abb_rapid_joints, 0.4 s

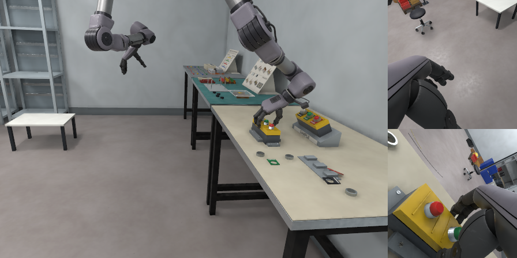R joints -6 37 67 76 -91 -159, 242 -454 860, 25 23 -94, -64 77 1, 51, tips 14 14 124, 24 81 125, 5 81 125, -12 43 56, -28 40 51. L joints -27 -4 126 -30 -96 123, 251 345 1023, 39 -8 -92, 49 -82 28, 96, tips 15 12 123, 26 -105 124, 5 -106 125, -16 -106 122, -40 -102 103. Torso joints 679. Base. Camera -839 -770 1211, 79 51 -34, 55 -83 4
T_ROB_R: MoveAbsJ [-6.2,37.5,66.8,76.4,-90.8,-159.3], vmax, fine, tool0;
T_ROB_R: g_MoveTo 51.4;
T_ROB_R: Set_thumb [14.5,14.3,124.2];
T_ROB_R: Set_index [23.5,80.6,125.4];
T_ROB_R: Set_middle [5.0,80.7,125.4];
T_ROB_R: Set_ring [-11.8,42.7,55.7];
T_ROB_R: Set_little [-27.7,40.1,50.6];
T_ROB_L: MoveAbsJ [-27.1,-4.2,126.1,-29.6,-95.8,122.9], vmax, fine, tool0;
T_ROB_L: g_MoveTo 96.0;
T_ROB_L: Set_thumb [15.0,12.0,123.1];
T_ROB_L: Set_index [25.9,-105.4,124.4];
T_ROB_L: Set_middle [5.0,-106.2,125.3];
T_ROB_L: Set_ring [-16.1,-106.4,121.7];
T_ROB_L: Set_little [-39.7,-102.0,103.2];
Set_torso [679.1];
Set_base [0.0,0.0,0.0];

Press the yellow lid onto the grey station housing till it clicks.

T_ROB_R: MoveAbsJ [-4.2,36.0,63.0,74.5,-90.7,-161.5], vmax, fine, tool0;
T_ROB_R: g_MoveTo 36.3;
T_ROB_R: Set_thumb [19.8,57.2,109.6];
T_ROB_R: Set_index [21.5,57.7,120.6];
T_ROB_R: Set_middle [5.0,57.8,118.5];
T_ROB_R: Set_ring [-11.6,42.4,56.0];
T_ROB_R: Set_little [-27.3,39.4,51.1];
T_ROB_L: MoveAbsJ [-27.1,-4.0,126.2,-29.5,-95.9,122.9], vmax, fine, tool0;
